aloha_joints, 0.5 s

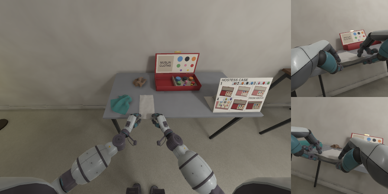R joints -4 24 -24 109 -44 -9 81, 538 -66 2, 58 47 -67, 76 0 65, 5, tips 21 43 153, 23 82 155, 8 55 93. L joints 8 37 -44 110 -64 -25 113, 538 50 2, 58 -46 -67, -76 -1 -65, 1, tips 21 -47 154, 23 -82 156, 9 -54 93. Torso joints 554. Base. Head 0 48. Camera 125 0 733, 67 0 -74, 0 -100 0
[0.134, 0.637, -0.766, 1.912, -1.122, -0.442, 1.977, 0.01, 0.021, -0.047, 0.154, 0.023, -0.082, 0.156, 0.009, -0.054, 0.093, -0.062, 0.425, -0.426, 1.911, -0.762, -0.154, 1.413, 0.04, 0.021, 0.043, 0.153, 0.023, 0.082, 0.155, 0.008, 0.055, 0.093, 0.554, 0.000, 0.000, 0.000, 0.000, 0.837]

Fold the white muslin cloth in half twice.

[0.137, 0.638, -0.768, 1.911, -1.115, -0.443, 1.972, 0.00, 0.021, -0.054, 0.153, 0.023, -0.080, 0.155, 0.009, -0.054, 0.093, -0.058, 0.427, -0.429, 1.909, -0.759, -0.157, 1.414, 0.00, 0.021, 0.049, 0.153, 0.023, 0.080, 0.155, 0.008, 0.055, 0.093, 0.554, 0.000, 0.000, 0.000, 0.002, 0.836]
